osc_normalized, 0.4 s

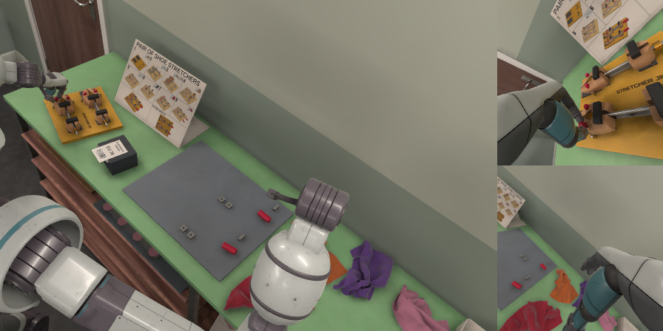R 465 -672 458, 0 0 -100, 100 0 0, 119, tips 21 -14 152, 30 130 154, 6 130 155. L 765 525 77, 6 33 -94, -100 5 -4, 1, tips 23 -43 153, 24 -73 155, 9 -56 78. Base. Camera -177 -718 1303, 64 22 -74, 45 -88 13

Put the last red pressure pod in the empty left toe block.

[0.000, 0.000, 0.000, 0.000, 0.000, 0.000, -1.00, 0.000, 0.000, 0.000, 0.000, 0.000, 0.000, 0.000, 0.000, 0.000, -0.001, 0.001, -0.041, 0.000, 0.000, 0.000, 1.00, 0.000, 0.000, 0.000, 0.000, 0.000, 0.000, 0.000, 0.000, 0.000, 0.000, 0.000, 0.000]
